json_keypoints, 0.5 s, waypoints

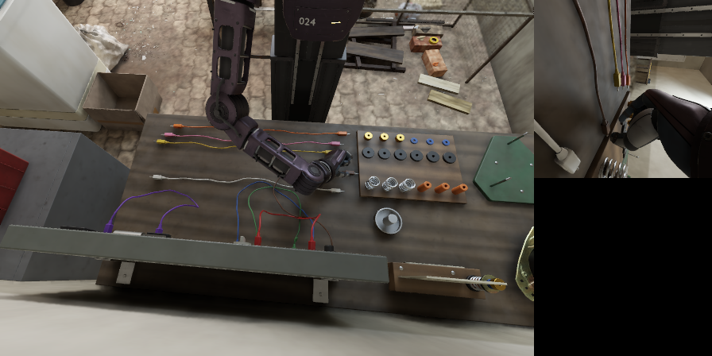R 331 131 35, 3 76 -65, -100 4 0, 11, tips 12 23 104, 13 56 105, 5 36 63, -8 34 55, -18 33 50. Base. Camera 651 -64 739, -36 -6 -93, -9 100 -3
{"arm": {"points": [327.7, 39.6, 112.8, 346.3, 130.1, 34.8, 315.6, 131.3, 34.8], "thumb": [12.3, 22.7, 104.5], "index": [12.8, 55.8, 105.2], "middle": [5.3, 36.4, 62.6], "ring": [-8.1, 33.9, 55.2], "little": [-18.1, 32.9, 49.8]}, "base": [0.0, 0.0, 0.000]}

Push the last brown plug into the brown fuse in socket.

{"arm": {"points": [328.5, 45.5, 84.1, 343.3, 137.3, 7.3, 320.1, 138.0, 7.1], "thumb": [12.3, 27.7, 104.5], "index": [12.8, 51.8, 105.2], "middle": [5.2, 36.4, 62.7], "ring": [-8.2, 34.3, 54.6], "little": [-18.1, 32.7, 49.3]}}
